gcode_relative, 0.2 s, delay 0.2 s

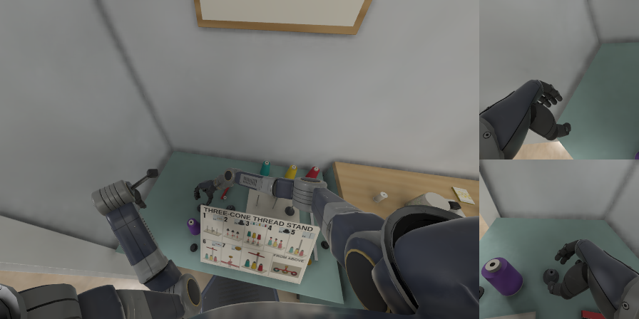R 467 112 81, -36 34 -87, 69 72 0, 46, tips 15 16 124, 24 78 126, 6 78 125, -10 40 66, -21 39 59. L 422 320 256, 0 0 -100, -76 -64 0, 50, tips 15 -15 124, 21 -79 126, 4 -79 125, -12 -80 122, -27 -82 109. Base. Camera 109 -12 823, 61 -10 -78, -16 -99 0

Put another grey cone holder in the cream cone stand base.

T1 G91 G1 X0.1 Y1.8 Z-2.1 A0.0 B0.0 C0.0 S46.2
T2 G91 G1 X0.0 Y0.0 Z0.0 A0.0 B0.0 C0.0 S50.0
